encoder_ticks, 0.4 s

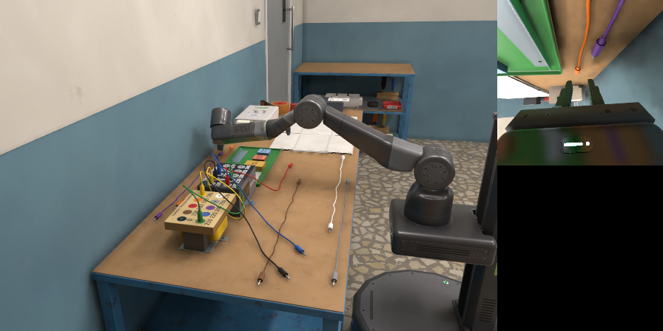R joints 5 75 25 -51 72 -91, 843 -273 53, 13 -76 -64, 99 17 0, 29. Torso joints 252. Base. Camera 288 1344 628, 26 -89 -38, -96 -27 -3
2103,2905,2329,1465,2870,1008,29,252,0,0,2048

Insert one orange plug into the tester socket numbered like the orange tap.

2124,2958,2280,1466,2870,1010,29,252,0,0,2048
